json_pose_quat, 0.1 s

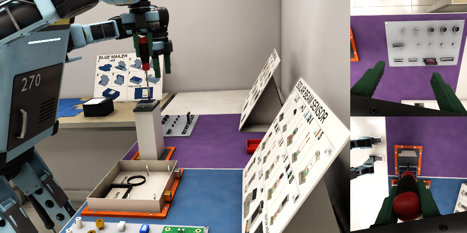R 420 93 340, 0 -2 -100, 97 26 0, 29. L 415 329 239, 1 1 -100, 26 97 1, 75. Base. Camera 723 -927 428, -21 94 -28, 98 19 -9
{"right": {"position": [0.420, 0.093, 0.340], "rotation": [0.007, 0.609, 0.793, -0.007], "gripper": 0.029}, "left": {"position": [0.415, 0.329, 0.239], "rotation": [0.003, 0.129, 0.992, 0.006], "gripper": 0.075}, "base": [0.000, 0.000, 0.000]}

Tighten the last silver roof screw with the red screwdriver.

{"right": {"position": [0.420, 0.094, 0.337], "rotation": [0.002, 0.775, 0.632, -0.012], "gripper": 0.000}, "left": {"position": [0.416, 0.330, 0.239], "rotation": [0.002, 0.129, 0.992, 0.006]}}
